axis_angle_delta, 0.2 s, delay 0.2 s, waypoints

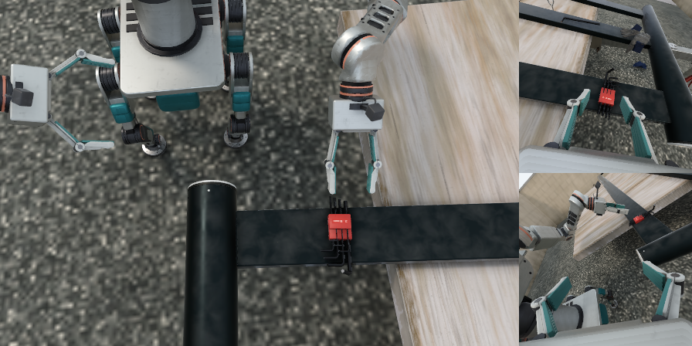R 504 -61 266, -10 86 -50, 93 -10 -35, 144. L 670 395 143, 75 -7 -66, -9 -100 1, 68. Camera 1016 174 1071, -39 4 -92, 11 99 -1

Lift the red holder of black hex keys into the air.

right position: 0.0 0.0 0.0; rotation: 0.93 0.16 0.33 0.1
left position: 3.7 -1.8 -3.2; rotation: 0.30 -0.68 -0.67 1.5
